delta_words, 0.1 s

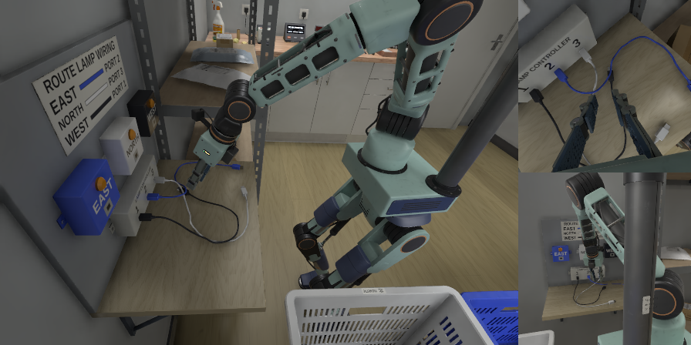R -137 465 541, -41 90 16, 38 1 92, 30. Base. Camera 1426, 5 62 78, 100 -7 0

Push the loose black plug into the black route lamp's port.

R right 7 down 22 away 8 tipaway 1 cw 7 tipleft 1 B500500500
